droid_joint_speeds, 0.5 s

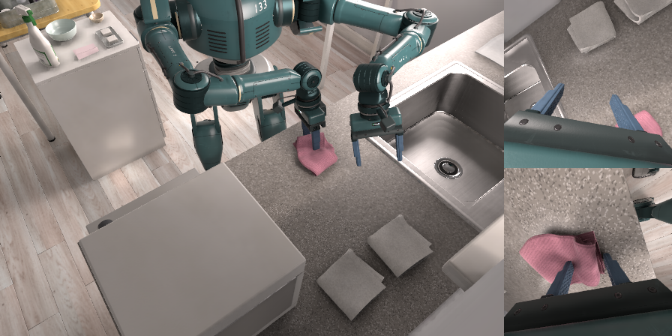R joints 89 -9 -98 91 -104 79 7, 359 157 20, 20 11 -97, -97 -9 -21, 56. L joints 91 50 -84 102 69 -89 32, 542 260 123, 39 15 -91, -27 -92 -27, 85. Torso joints 404. Base. Camera 1049 -163 848, -60 12 -79, 22 98 -2

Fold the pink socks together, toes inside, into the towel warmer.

[0.03, 0.00, -0.05, 0.03, -0.14, -0.03, 0.07, 0.57, 0.00, 0.00, 0.00, -0.01, 0.00, 0.00, 0.00, 0.23, -0.001, 0.000, 0.000, 0.000]
